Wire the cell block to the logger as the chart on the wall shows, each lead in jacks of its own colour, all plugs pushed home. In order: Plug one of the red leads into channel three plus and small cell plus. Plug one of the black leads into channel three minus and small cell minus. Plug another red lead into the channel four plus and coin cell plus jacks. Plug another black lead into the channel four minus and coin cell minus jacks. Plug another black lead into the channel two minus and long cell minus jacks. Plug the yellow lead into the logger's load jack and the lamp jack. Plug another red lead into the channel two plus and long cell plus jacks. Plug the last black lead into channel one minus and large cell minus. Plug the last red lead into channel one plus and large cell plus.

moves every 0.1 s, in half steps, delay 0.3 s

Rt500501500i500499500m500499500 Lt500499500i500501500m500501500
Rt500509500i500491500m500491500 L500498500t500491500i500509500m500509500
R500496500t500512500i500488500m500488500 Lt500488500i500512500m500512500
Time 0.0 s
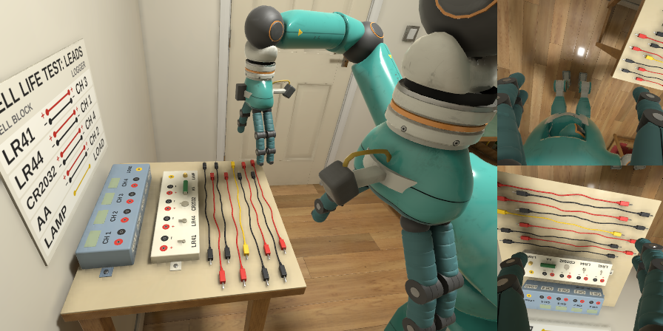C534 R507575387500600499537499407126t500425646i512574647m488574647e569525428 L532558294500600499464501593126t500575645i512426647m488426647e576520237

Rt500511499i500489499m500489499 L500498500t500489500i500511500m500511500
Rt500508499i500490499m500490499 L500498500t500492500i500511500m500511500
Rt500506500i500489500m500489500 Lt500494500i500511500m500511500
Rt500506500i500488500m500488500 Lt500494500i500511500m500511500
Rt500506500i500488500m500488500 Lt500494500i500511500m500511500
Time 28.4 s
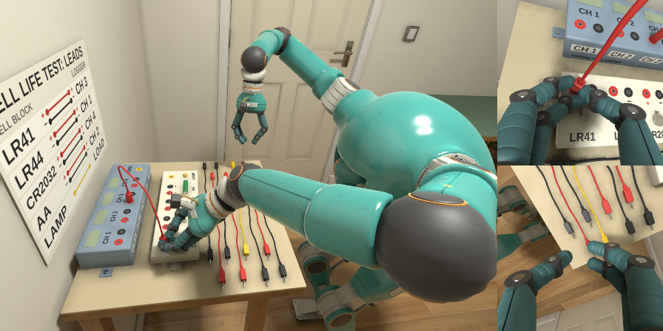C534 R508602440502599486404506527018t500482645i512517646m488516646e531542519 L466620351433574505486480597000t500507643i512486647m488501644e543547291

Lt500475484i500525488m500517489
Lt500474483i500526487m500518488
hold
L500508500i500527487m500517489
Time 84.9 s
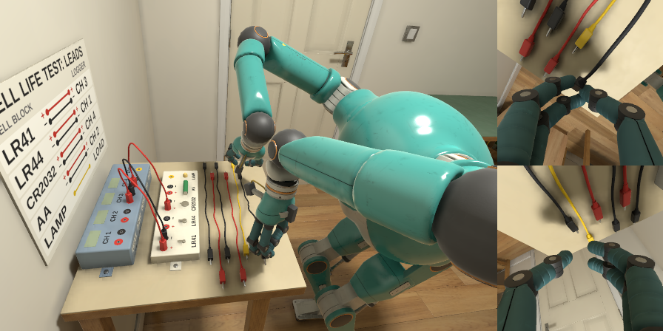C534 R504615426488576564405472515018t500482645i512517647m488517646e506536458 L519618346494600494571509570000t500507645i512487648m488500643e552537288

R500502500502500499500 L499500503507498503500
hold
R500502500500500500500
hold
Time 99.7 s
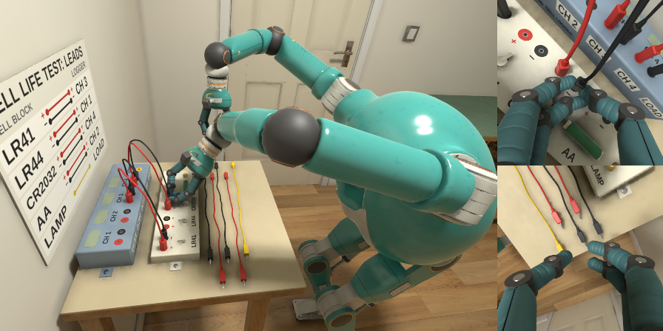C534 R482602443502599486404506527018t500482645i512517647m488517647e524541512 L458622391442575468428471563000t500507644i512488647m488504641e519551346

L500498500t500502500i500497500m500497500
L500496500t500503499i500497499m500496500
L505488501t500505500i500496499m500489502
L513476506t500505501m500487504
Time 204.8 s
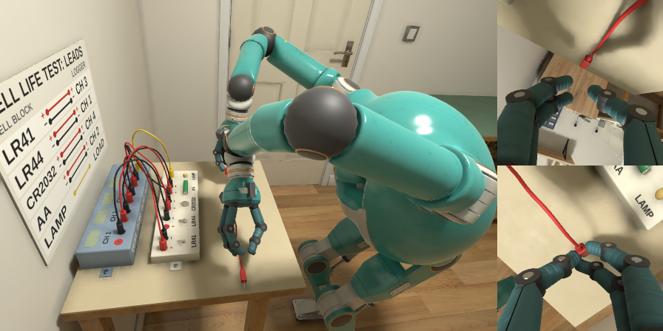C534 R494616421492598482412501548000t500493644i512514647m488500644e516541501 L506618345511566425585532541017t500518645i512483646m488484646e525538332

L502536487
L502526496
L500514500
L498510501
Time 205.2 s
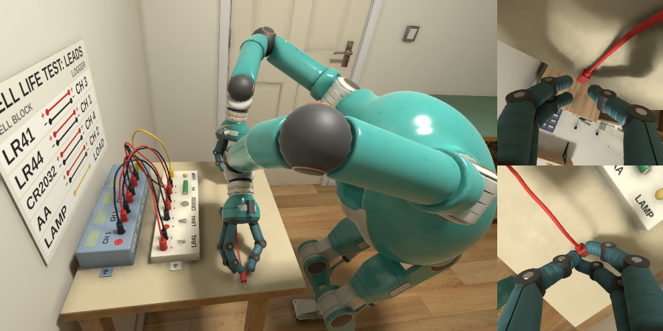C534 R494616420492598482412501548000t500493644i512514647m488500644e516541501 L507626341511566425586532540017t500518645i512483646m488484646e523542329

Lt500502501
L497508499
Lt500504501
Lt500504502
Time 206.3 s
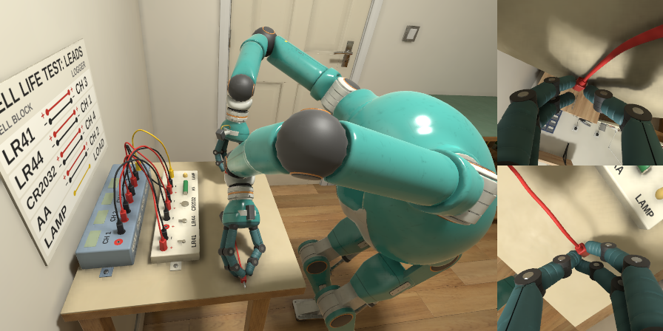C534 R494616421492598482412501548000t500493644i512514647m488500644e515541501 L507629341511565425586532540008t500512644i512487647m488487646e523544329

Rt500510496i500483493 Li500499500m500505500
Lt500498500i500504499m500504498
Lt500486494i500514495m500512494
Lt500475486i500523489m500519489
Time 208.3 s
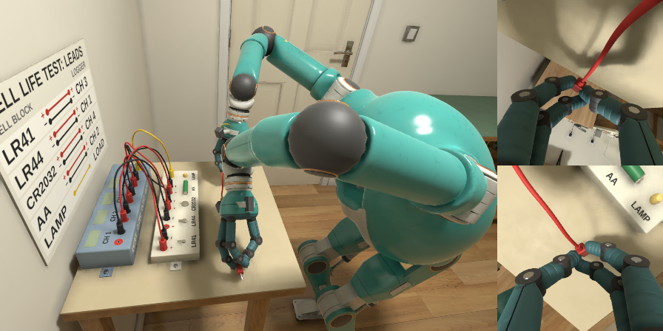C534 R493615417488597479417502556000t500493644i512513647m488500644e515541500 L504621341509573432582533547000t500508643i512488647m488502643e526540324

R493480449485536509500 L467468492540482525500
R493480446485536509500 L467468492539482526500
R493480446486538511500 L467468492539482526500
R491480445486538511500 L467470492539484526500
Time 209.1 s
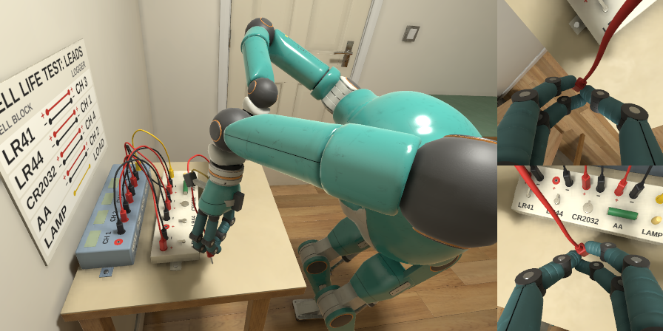C534 R489606393460588473459509591000t500493644i512513647m488500644e510533482 L489608339487598486553518583000t500509643i512488647m488501643e546534295

R489504434485538509500e493506411 L431490490540482525500t500489495i500517492m500505498
R490504436486536511500e499506412 L430492488540482525500t500486494i500519491m500507497
R489502439486534511500 L428492489539482526500t500483491i500522489m500509495
R491504445486530508500 L430496493538484524500t500481490i500524488m500511494
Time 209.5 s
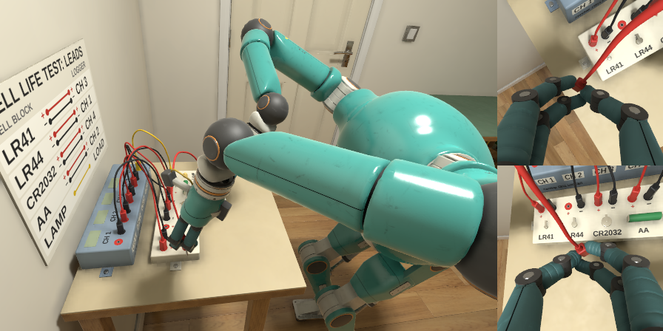C534 R487606379448582476485518597000t500493644i512513647m488500644e508532464 L477604337470594513539500592000t500508643i512488647m488501643e554539285

R494502466491518505500 L434504507530488519500t500478487i500527486m500513492e488520500
R497500488497508502500 L442514520523490514500t500476485i500529484m500514491
R499498498498502501500 L461516528
R500500500 L480514521502498503500m500514491
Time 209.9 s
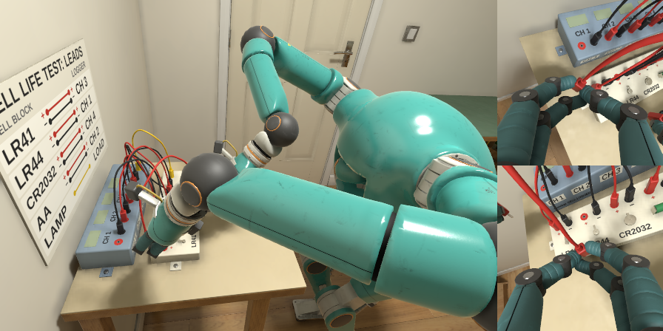C534 R485607367438576482505527596000t500493645i512513647m488500644e508535446 L463602336453583531529481594000t500508643i512488647m488503643e555545281

L493506511t500479488i500528485m500512493
Lt500484492i500524488m500508496
Lt500490495i500520491m500503498
L500500500t500492497i500517492m500502499
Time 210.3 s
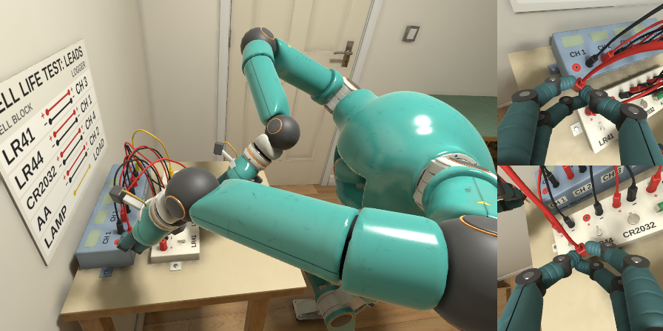C534 R484607365437575483508529595000t500493645i512513647m488500644e508535443 L454605341446576537527474593000t500507643i512488647m488504642e550548284

L498500501i500517493m500502499
L485504506
L473506514498500501500
L463510520497500502500
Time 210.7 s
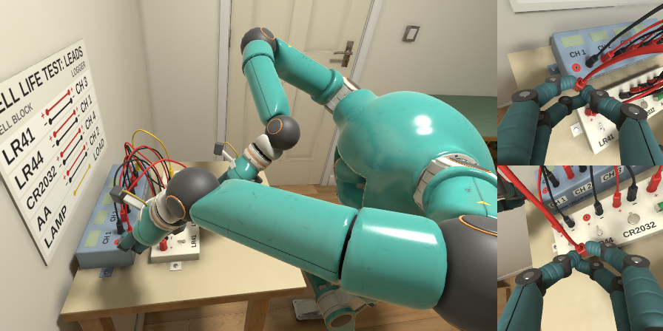C534 R484607365437575483508528596000t500493645i512513647m488500644e508535443 L453605341446576537527474593000t500508644i512488647m488503643e550548284

L459512522497502502500
L470514516497502502500
L485514509
L493516504
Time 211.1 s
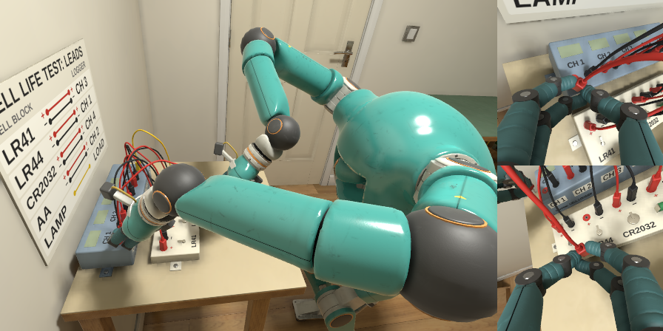C534 R484607365437575483508528596000t500493645i512513647m488500644e508535443 L447607344445576536527476593000t500509644i512488647m488502643e545549288

L497518502
L499518498
L500516500
L500512500t500488495i500518492m500504498
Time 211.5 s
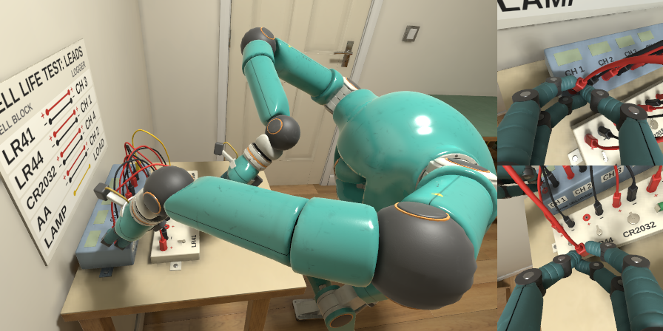C534 R484607365437575483508528596000t500493645i512513647m488500644e508535443 L444610346445576535528477593000t500509644i512488647m488502643e541551291

L500512500t500485492i500520490m500507496
Lt500482491i500523489m500509495
Lt500479488i500525487m500511493
Lt500477486i500527485m500513492
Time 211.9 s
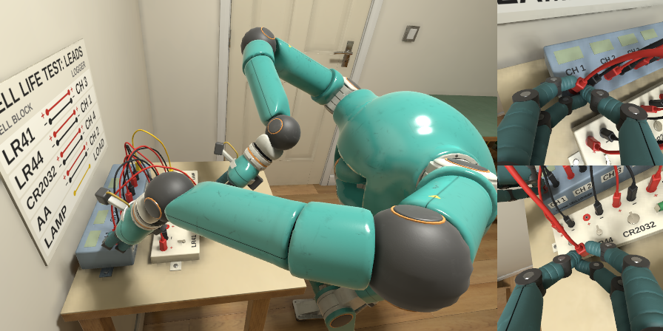C534 R484607365437575483508528596000t500493645i512513647m488500644e508535443 L443612346445575535528477593000t500509644i512488647m488503643e540552291

Lt500474484i500530484m500514491
hold
L502510499t500475485
L502516499i500530483
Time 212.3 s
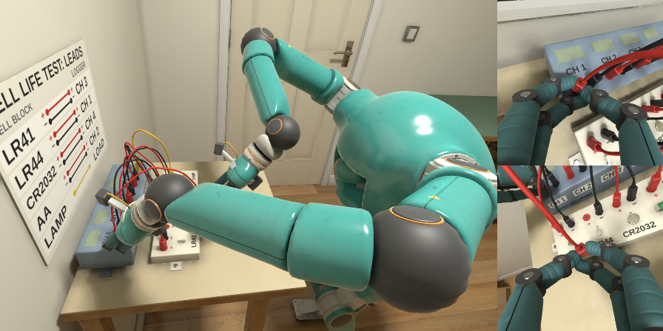C534 R484607365437575483508528596000t500493645i512513647m488500644e508535443 L443613346445575535528477593000t500508643i512488647m488505642e540552291

L502524499
L500532500
L502534499
L502534499t500474483i500527486
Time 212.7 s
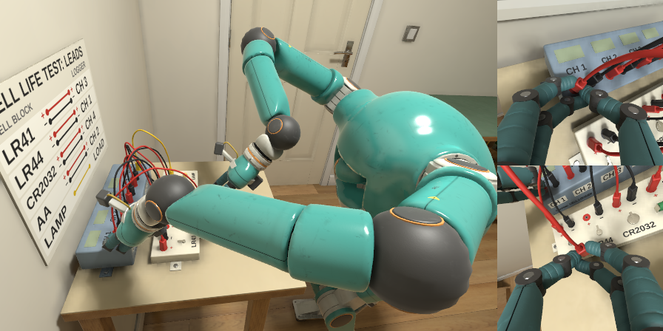C534 R484607365437575483508528596000t500493645i512513647m488500644e508535443 L443613346444575535528477593000t500507643i512488647m488505642e540552291

hold
hold
L502518499t500477486i500525488m500512493
L502510499t500489495i500512496m500505497e496496505
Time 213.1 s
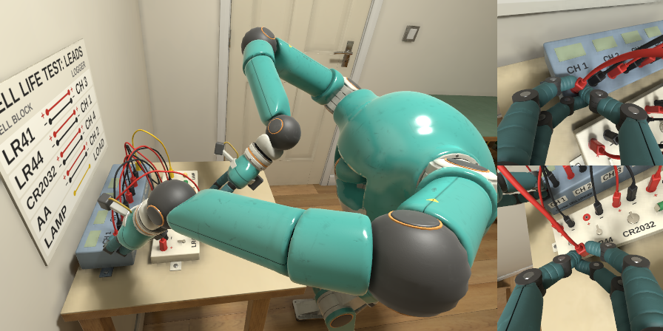C534 R485607365437575483508528596000t500493645i512513647m488500644e508535443 L443615346443574536528477593000t500507643i512488646m488505642e540553291

L500504500t500501500i500501500m500499500e499490505
L500498500t500502500i500499500m500498500e496496505
L500498500t500502500i500498500m500498500
R499498498500502500500 L500496500t500503500i500497499m500497500
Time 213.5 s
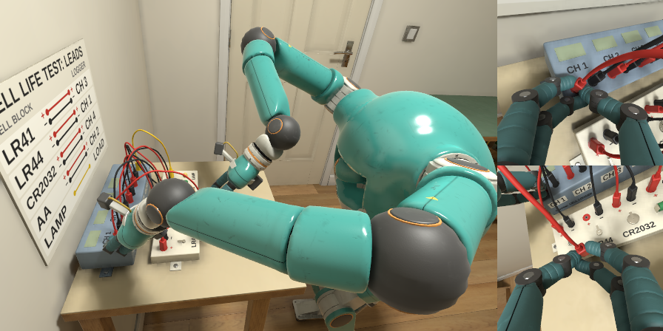C534 R484607365437575483508528596000t500493645i512513647m488500644e508535443 L443614346444575535528477593000t500508643i512487647m488504642e540553291

R492496495500514500500 L505488497t500501500i500497499m500497500
R485496490502526499500 L512474493i500497499m500497500
R477498486502532499500 L522458487i500499500
R470502485502532499500 L530448480t500504501m500487503
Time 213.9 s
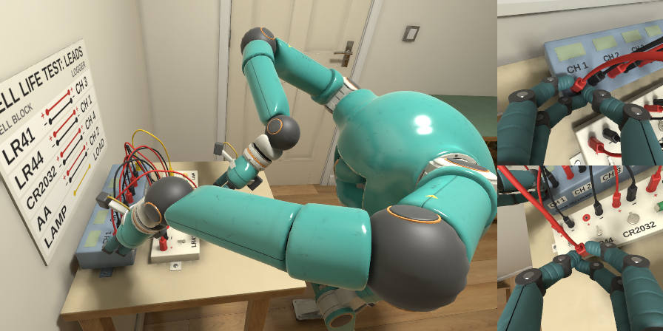C534 R484607365436576484510528595000t500493645i512513647m488500644e508535443 L444614346445576535528477593000t500511643i512484647m488502642e540552291

R465514493502522499500 L547448465t500506502m500486504
R464524498 L565454457t500506502m500487504
R475520501 L583464464504500502500m500492502
R488510500 L597472479508500505500e593490449
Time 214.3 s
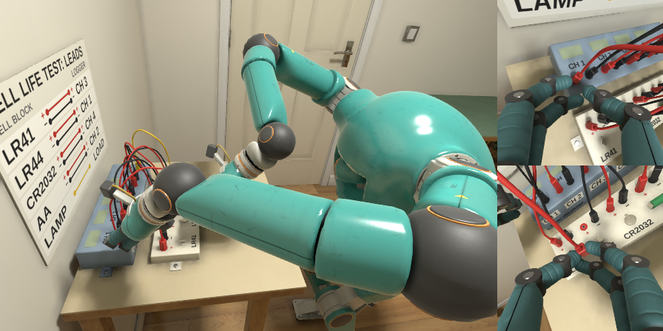C534 R478607363436576500532527591000t500493645i512513647m488500644e510537434 L449604342445576535528477593007t500512644i512483647m488495643e545548288

L604474494509500507500t500501500m500497501e595492457
L609474503509500507500t500501500
L609476503513500511500
L604480499518500515500
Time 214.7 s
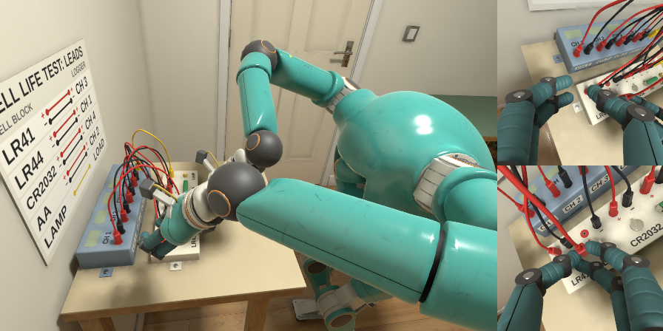C534 R474610363436576501533527590000t500493645i512513647m488500644e509541433 L469596336442573537528475593016t500517645i512483647m488484646e563545277

L582486497518502515500
L556492497514502512500
L527498498
hold
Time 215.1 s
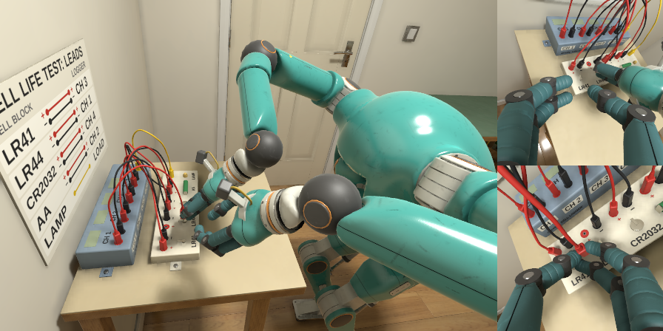C534 R474610363435576501533527590000t500493645i512513647m488500644e509541433 L492591336435562544530468590018t500518645i512483647m488483647e588549268

hold
L498500501
R497500499
R485504502 L500500500
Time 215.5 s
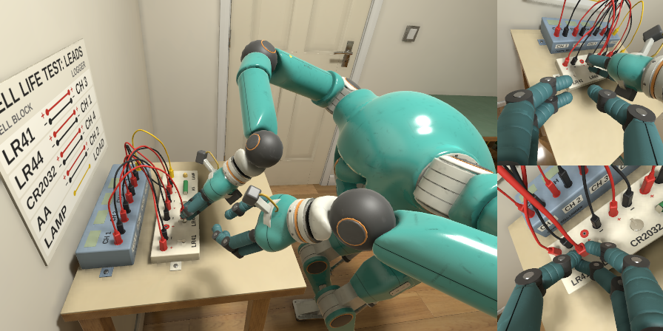C534 R474610363435576501533527590000t500493645i512513647m488500644e509541433 L497590336433557548532465588018t500518645i512483647m488483647e599552267

R471508506
R459512506500502500500i500482492m500495498
R455514506
R467516503e496512500
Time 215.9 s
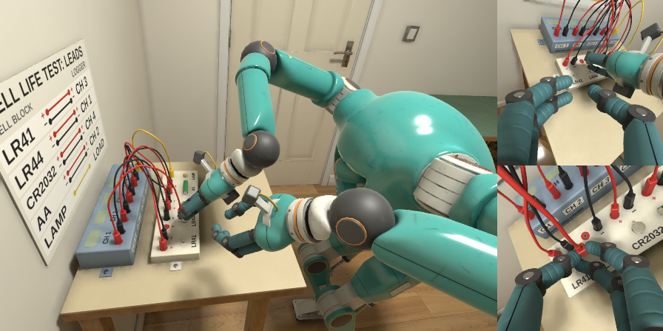C534 R471611363436576501533527590000t500493645i512513647m488500644e508542433 L497590336433557548532465588018t500518645i512483647m488483647e598552267

R482516501e499506498
R493516500
R496516500
R498516501
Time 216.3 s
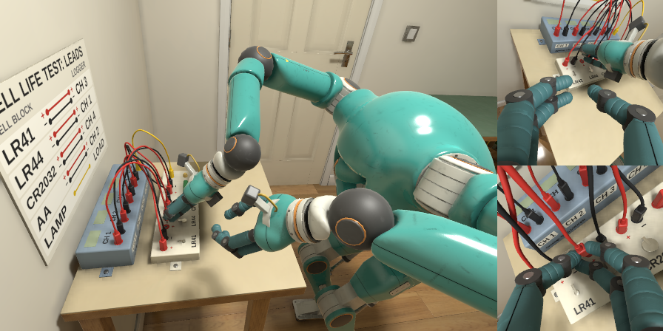C534 R463614364436577502534527590000t500493645i512513647m488499644e507545434 L497590336433557548532465588018t500518645i512483647m488483647e598552267

R500516500
R502512499
R500510500t500514493i500481491m500493496
Rt500517491i500478489m500491494
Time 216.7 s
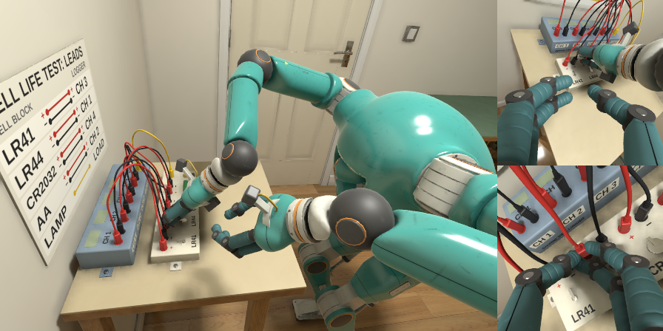C534 R463617364435576502534527590000t500493645i512513647m488499644e507547433 L497590336433557548532465588018t500518645i512483647m488483647e598552267

Rt500520489i500476488m500489493
Rt500523487i500474487m500487492
Rt500525485i500472485m500485491
Rt500526484i500471484m500485491
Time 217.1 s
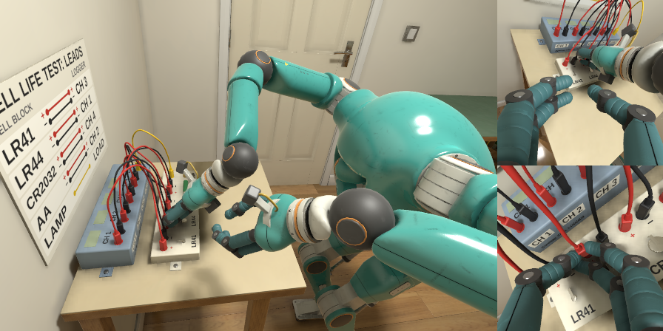C534 R463618364435576502534527590000t500493644i512513646m488498643e507547433 L497590336433557548532465588018t500518645i512483647m488483647e598552267

R498512501
R498518501
R500524500
R501528502
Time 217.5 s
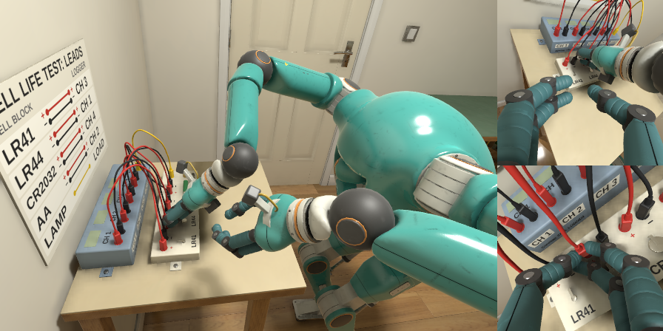C534 R463618364435576502534527590000t500493644i512513646m488496642e507547433 L497590336433557548532465588018t500518645i512483647m488483647e598552267

R501530502
R499530503t500528481i500474487
R500524500
hold
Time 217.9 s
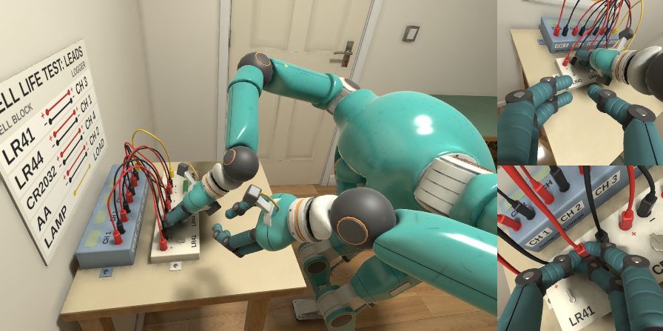C534 R463620364435576502534527590000t500494644i512513646m488496642e506548432 L497590336433557548533465588018t500518645i512483647m488483647e598552267

hold
R501516502t500521487i500479491m500489493 Lt500504500i500496500m500496500
R501508502t500507497i500492498m500496498 Lt500513500i500488500m500487500
R501504502t500499500i500501500m500501500 Lt500518500i500482500m500482500
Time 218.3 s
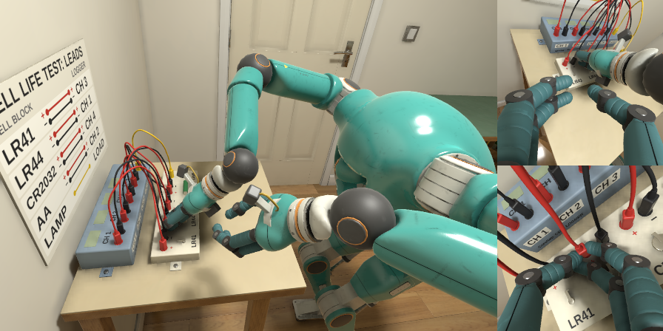C534 R462621364434575502534528590000t500494643i512513646m488496642e506549432 L497590336433557548532465588018t500518645i512483647m488483647e598552267

R500500500t500498500i500502500m500502500 Li500486500
R500498500t500498500i500503500m500503500
R500496500t500497500i500503500m500504500
R507488500t500495501i500504500m500512502
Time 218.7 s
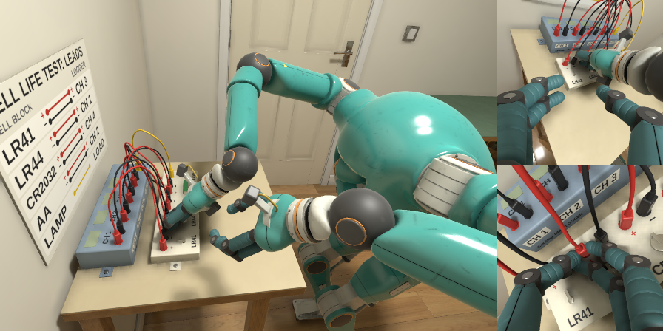C534 R463620364435576502534527590000t500493644i512514647m488498643e506549432 L497590336433557548532465588039t500529646i512473647m488473647e598552267

R513476499t500494501m500513503
R523458500t500495501i500501500m500512503
R535446500t500495501i500499500m500509502
R555436502i500497500
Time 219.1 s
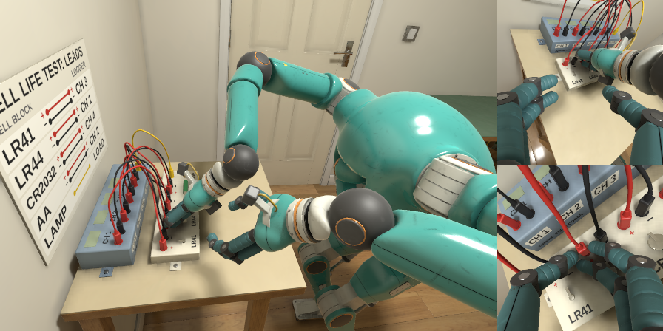C534 R464619364435576502534527590007t500488644i512519647m488505644e506548433 L497590336433557548532465588055t500536645i512465647m488465647e598552267

R571436509e520444514
R568446532498492501500e514444538
R554462556498482504500t500495500i500504500m500505501
R526474587497470507500t500487500i500512500m500513501
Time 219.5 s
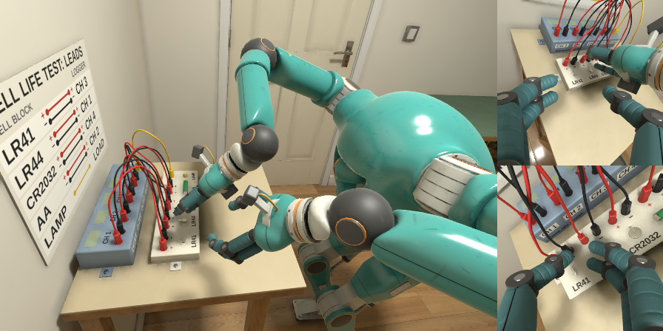C534 R474606365435576501534527590017t500483645i512518647m488516646e509540434 L497590336433557548532465588055t500536645i512465647m488465647e598552267

R503482610496460509500t500482500i500518500m500518500
R494486618494456510500m500515500e507496680
R495488617496456509500e527510689
R497488611495458508500e549526687
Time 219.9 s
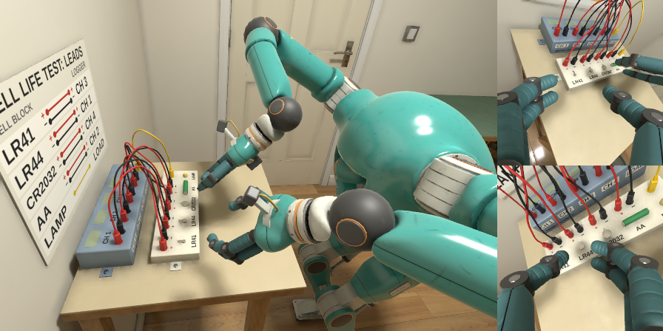C534 R483598379433573488516530594032t500474646i512524647m488524647e510530451 L497590336433557548533465588055t500536645i512465647m488465647e598552267

R496488610495460508500e573540685
R494488606496462509500e594548670
R493490605496462509500e611556650
R493488593495464508500e610556618
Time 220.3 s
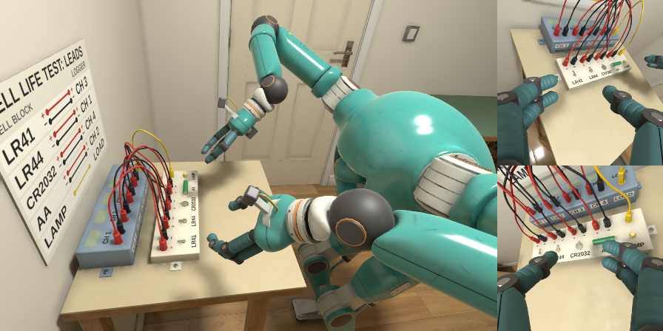C534 R482595404436567462482534592055t500464645i512535647m488535647e515532492 L497590336433557548533465588055t500536645i512465647m488465647e598552267

R495490578497470507500e595546581
R494492569497474507500e580540557
R494492560497476507500
R494494545499482505500
